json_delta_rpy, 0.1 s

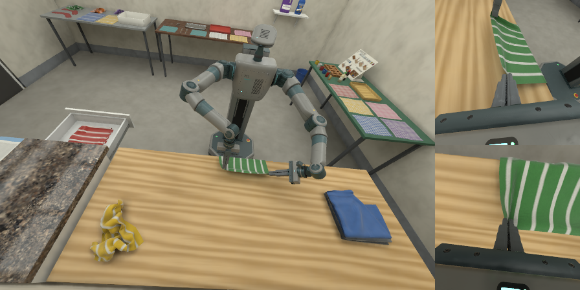R 731 -145 882, 26 0 -96, 1 100 1, 3. L 739 159 878, -22 -70 -68, -97 9 21, 2. Base. Camera 1278 -238 1752, -63 3 -77, -8 99 11

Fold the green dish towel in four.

{"right": {"position": {"x": -0.4, "y": 0.0, "z": 0.3}, "grip": 0.04}, "left": {"position": {"x": -0.6, "y": 0.0, "z": 0.5}, "grip": 0.00}, "base": {"forward": 2.4, "left": 0.0, "turn_left": 0.0}}
